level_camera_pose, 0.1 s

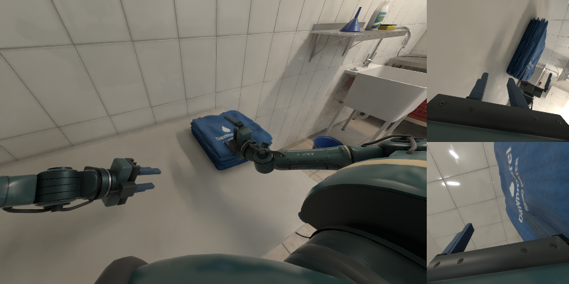R 58 365 504, -47 10 88, 4 100 -9, 108. L -184 384 285, 52 64 57, 43 -77 47, 41. Base. Head -28 40. Camera 1298, 0 64 77, 100 0 0
R514591376453510588504600491108 L454596321552564557543423547041 B500500500 E500500

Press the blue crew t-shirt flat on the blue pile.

R514591376453511588504599490110
